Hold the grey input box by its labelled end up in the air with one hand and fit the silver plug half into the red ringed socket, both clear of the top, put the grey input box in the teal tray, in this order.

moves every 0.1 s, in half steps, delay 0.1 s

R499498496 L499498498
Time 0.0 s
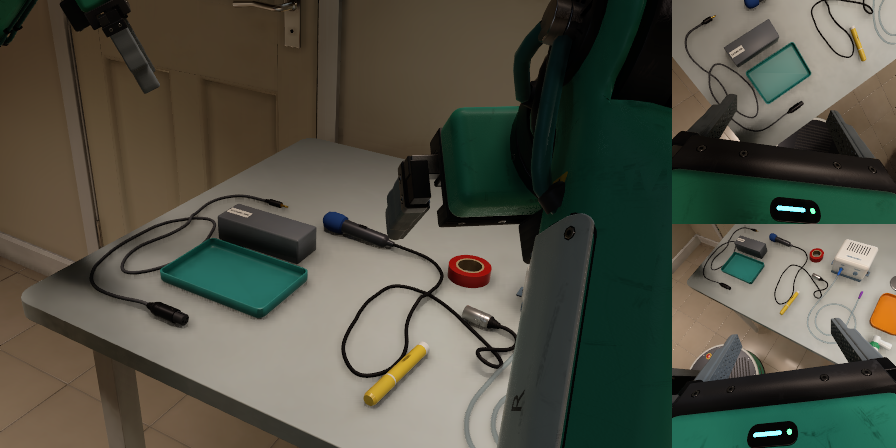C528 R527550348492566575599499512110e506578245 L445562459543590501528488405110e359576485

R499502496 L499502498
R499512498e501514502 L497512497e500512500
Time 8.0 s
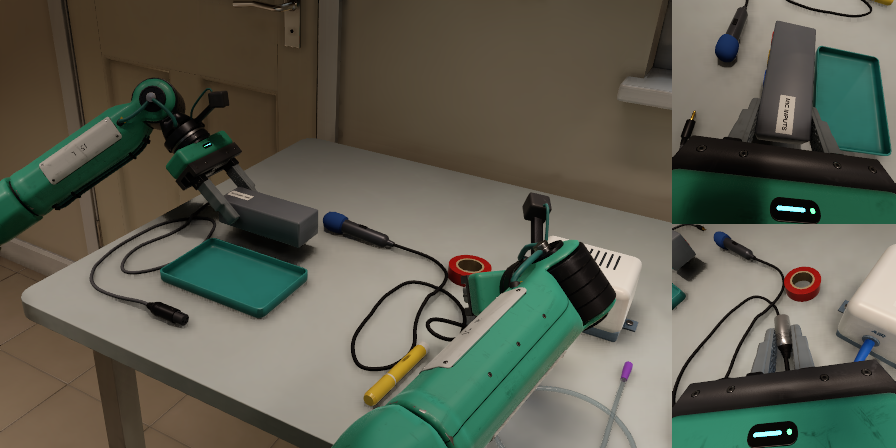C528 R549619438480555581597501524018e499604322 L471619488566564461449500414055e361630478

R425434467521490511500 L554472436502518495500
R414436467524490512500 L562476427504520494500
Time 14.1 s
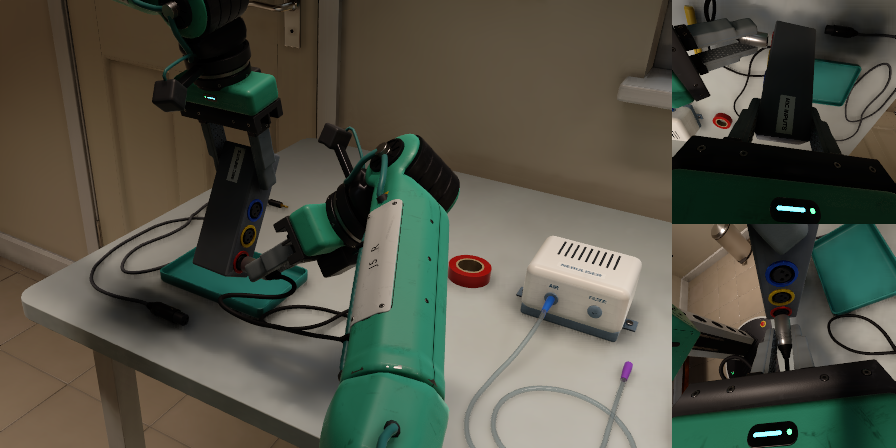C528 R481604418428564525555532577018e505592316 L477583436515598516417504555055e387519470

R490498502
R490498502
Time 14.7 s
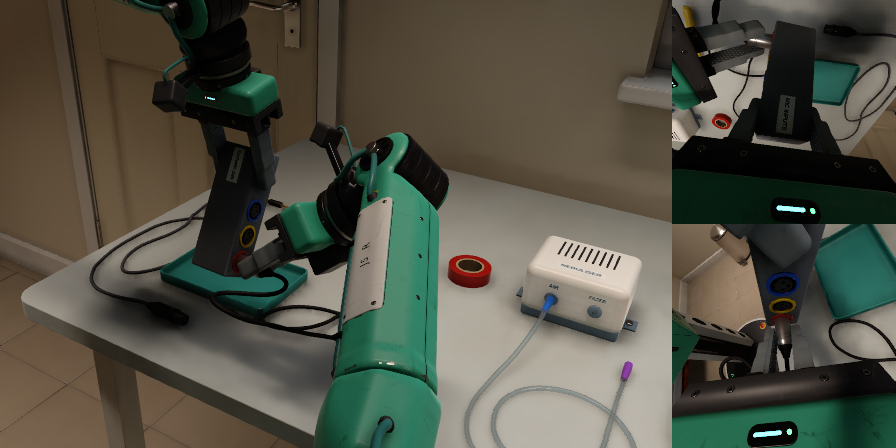C528 R479604419428564525555532577018e504593317 L477583436514598516417503555055e388519470

R494498500
hold
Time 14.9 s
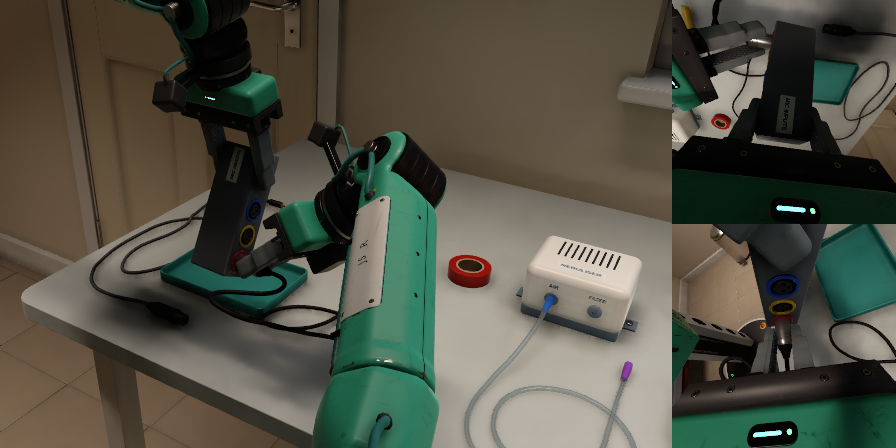C528 R479604419428565524555532577018e504592317 L477583436514598517417502556055e388519470

hold
R492498501 L500494496496498495500
R489498504 L500494496495496493500
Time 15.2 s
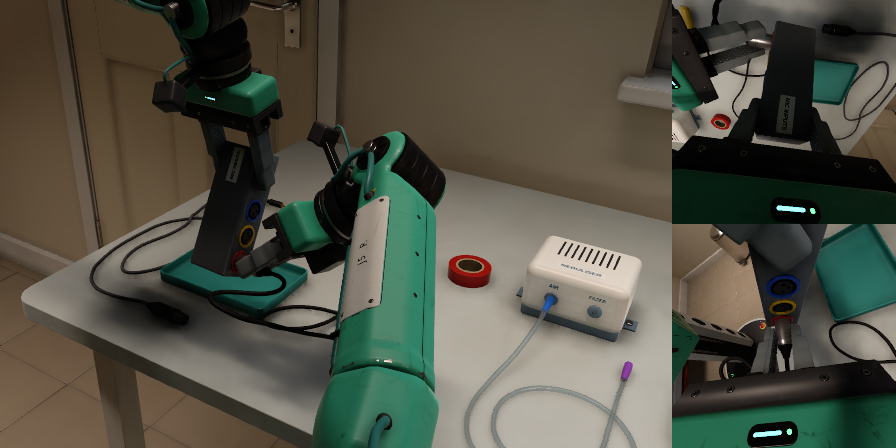C528 R479604419428565524555532577018e504593317 L477583436514598517417502556055e388519470

R487498505 L502494495495496491500
R487498505 L502494495495494491500
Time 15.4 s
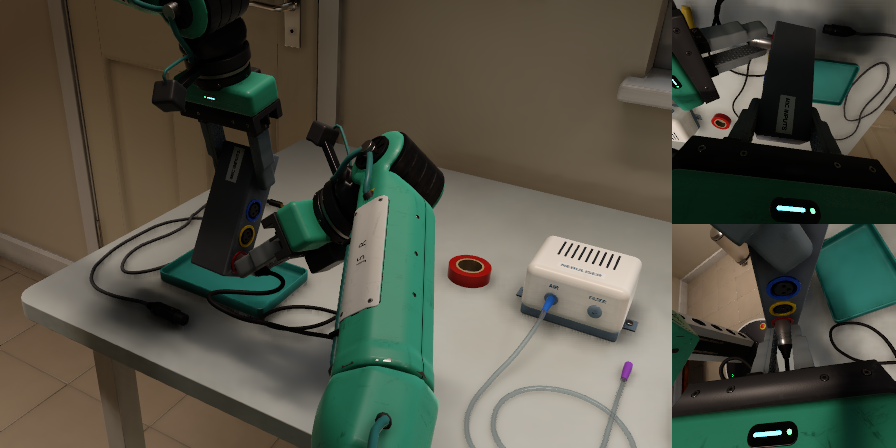C528 R478604420428565524555532577018e504592317 L477583436515598516416503555055e387519470

R485498506 L504494494492494490500
R483498507 L504494494491494488500
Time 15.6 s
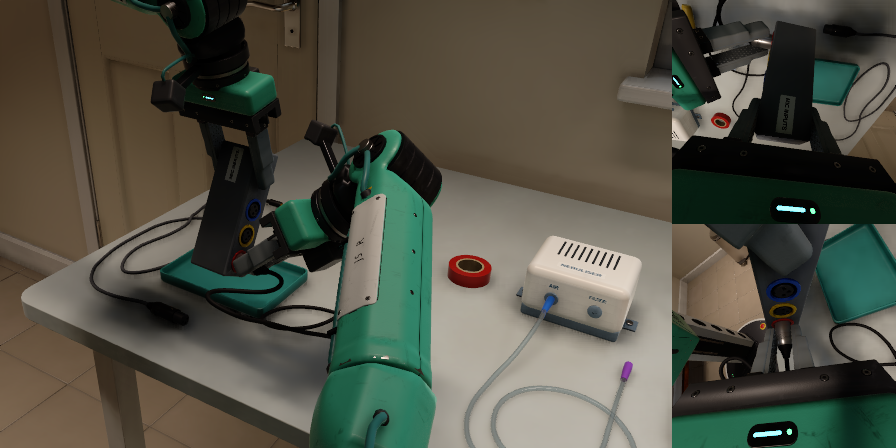C528 R478604420428565524555532577018e504592318 L477583436515598516416504554055e387519470

R483498507 L505496492490494487500
R483498507 L505496492490494487500
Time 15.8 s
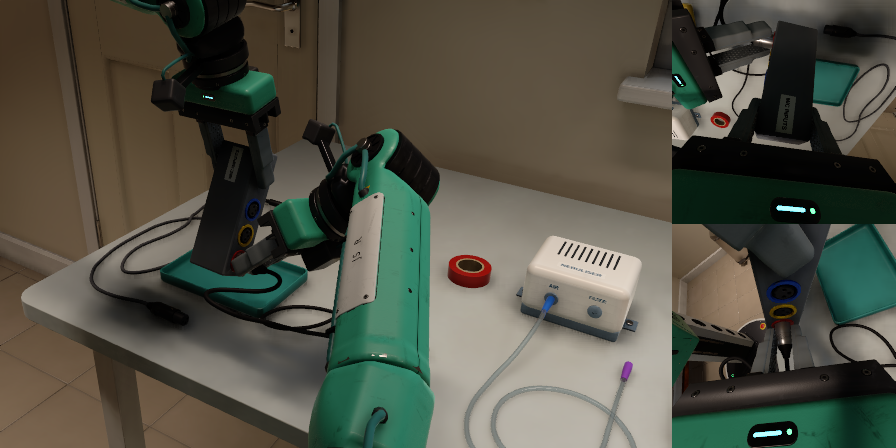C528 R477604420428565524555532577018e503592318 L477583436516597516416505554056e386520471

R481498507 L507496491490494487500
hold
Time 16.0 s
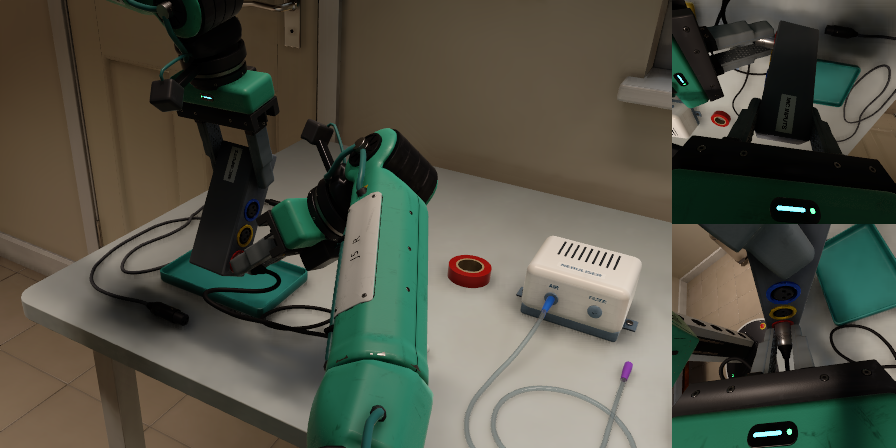C528 R477604421428565524555532577018e503592318 L477583436517597515415506553056e385520471

R483496507 L507496491489494489500
hold
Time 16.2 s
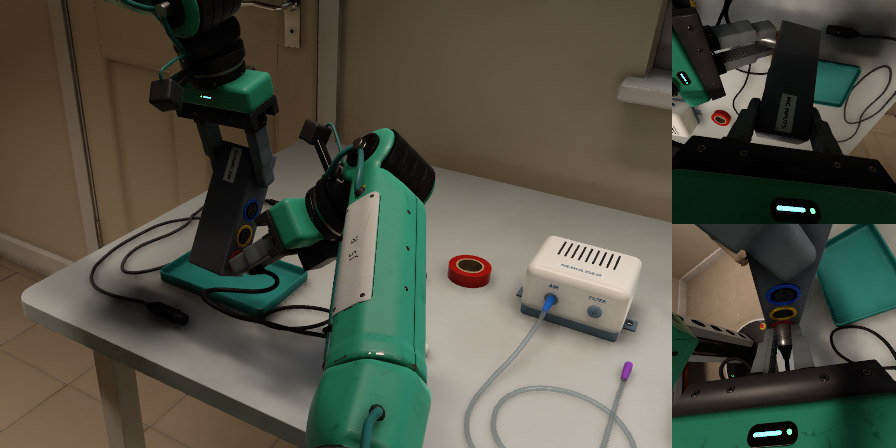C528 R477604421428565524555532577018e503592318 L477583436517597515415507553057e385521471

hold
R484498504505506507500
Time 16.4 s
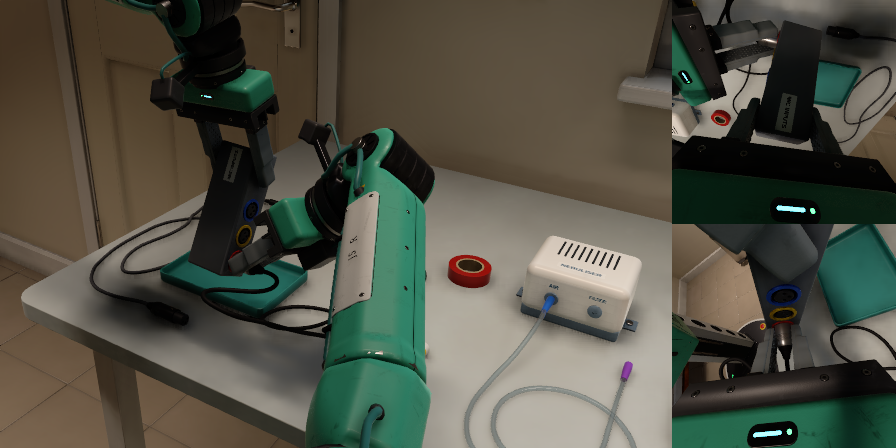C528 R476604421428565524555532577018e503592318 L477583436517597515415507552057e385521471

R484498502507510508500 L506496489491494488500
R484498502 L506496489490494487500
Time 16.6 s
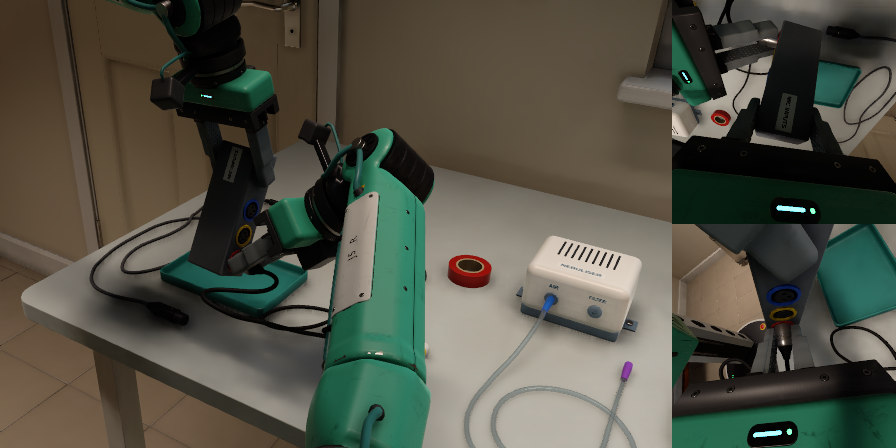C528 R476605421428564526556533576018e504594316 L477583436517597514415507552058e385521471

R484498504503504503500 L507496491490492487500
L505496492489492487500
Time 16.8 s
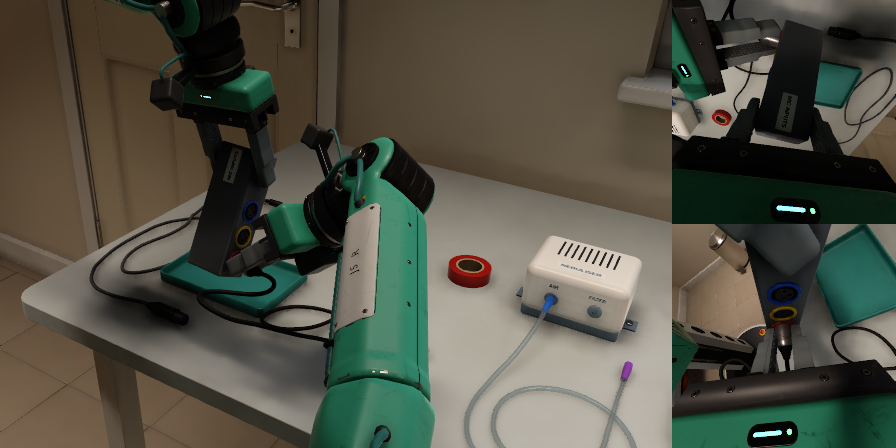C528 R476605421428563528557532575018e504595316 L477583436518597514415508552058e385521472

R485498506 L507496491489492487500
hold
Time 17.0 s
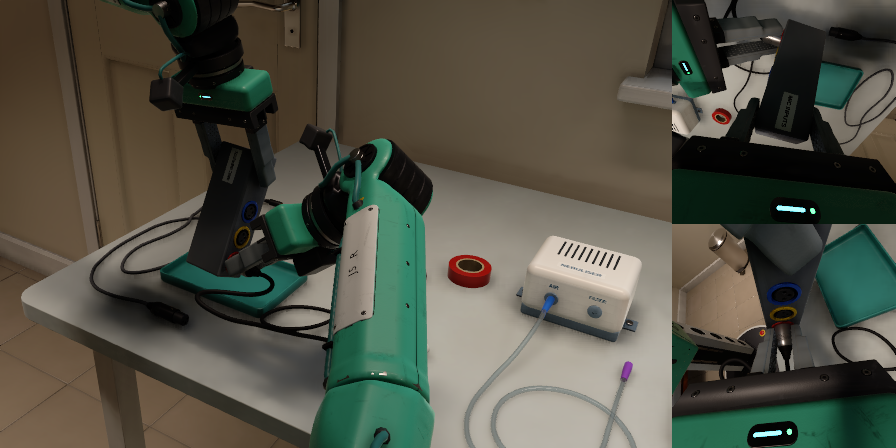C528 R476605421428563529558532575018e504595316 L477583436519597514414510551059e384522472

L506496489491494488500
hold
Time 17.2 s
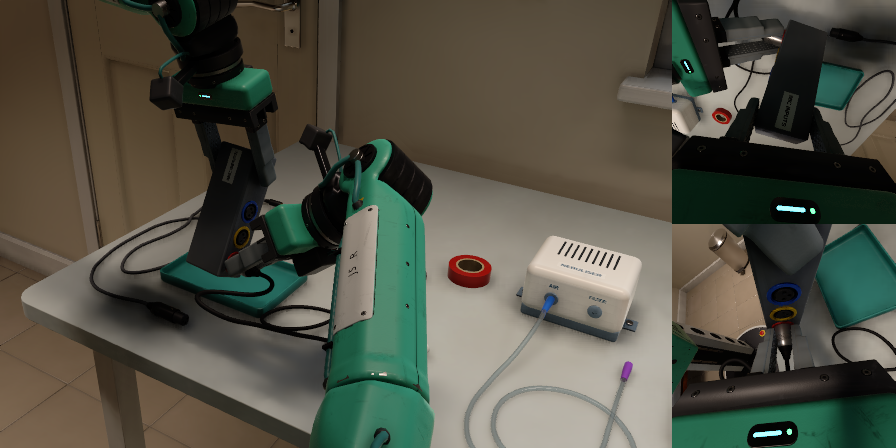C528 R476605421428563529558532575018e504595316 L477583436520597513414510550059e384522472

hold
R493496503501498502500 L505496492494498496500
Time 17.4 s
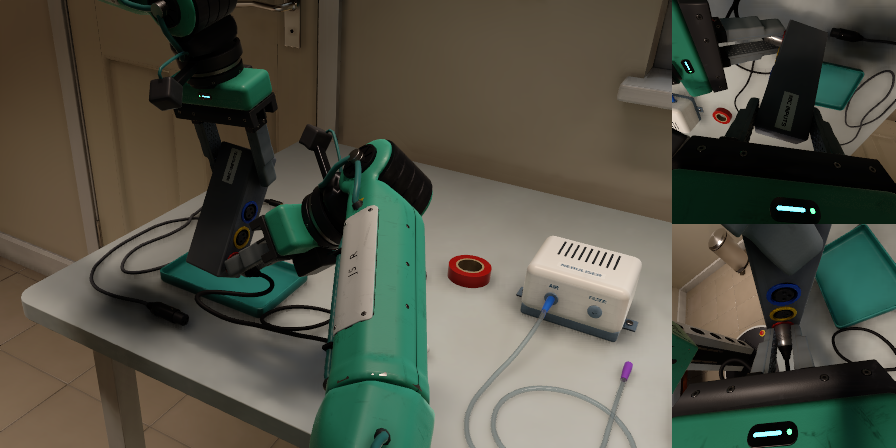C528 R476605421428563529558532575018e504595316 L477583436520597514414510550059e384522472

R500494500500496500500 L505496492498502501500
R507494495499494498500 L503498492502506506500
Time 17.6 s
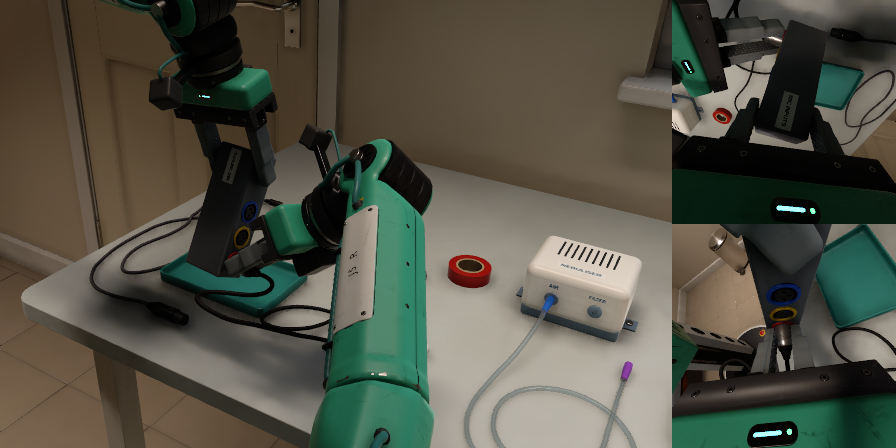C528 R476605421427563528557532576018e504594316 L477583436519597514415509551059e385521471

R510494492497494497500 L500498496505508507500
L500496496503506503490
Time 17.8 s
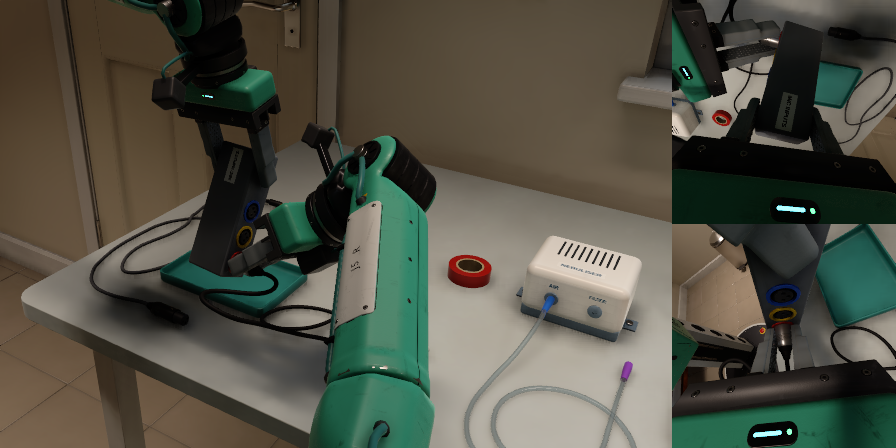C528 R477604420427564526556532577018e504593317 L477583436516598515416505554056e387519470

L499496498499502498490
L497496497499500498490
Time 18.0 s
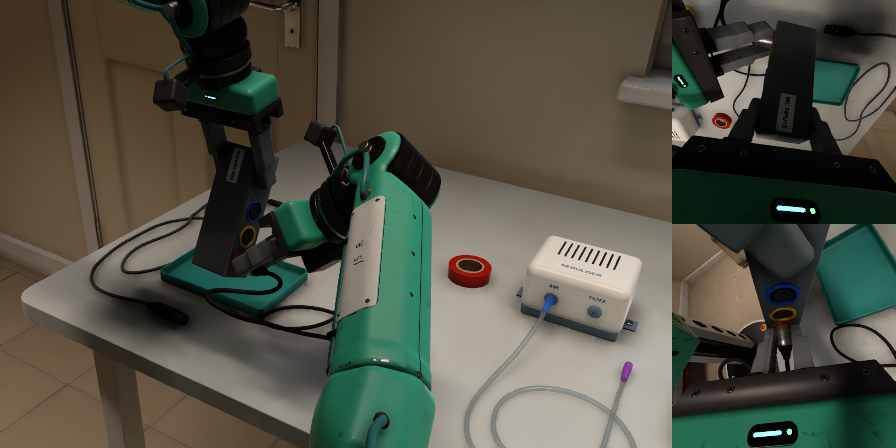C528 R477604420427564525555533577018e504593317 L477583436515598516417503555055e387519470

R499496496
L499496496499500498500
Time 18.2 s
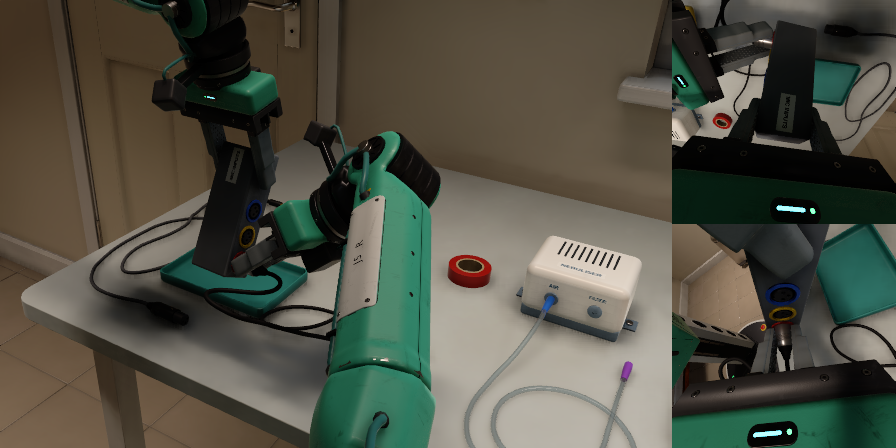C528 R477604420427564525555533577018e504593317 L477583436515598516417504555055e387519470

hold
hold
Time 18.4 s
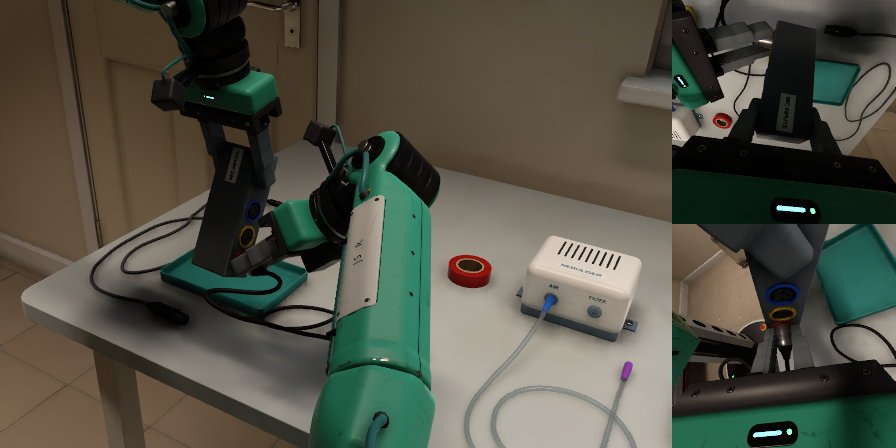C528 R478604420428564525555533577018e504593317 L477583436516598516417505555055e387519470

hold
hold
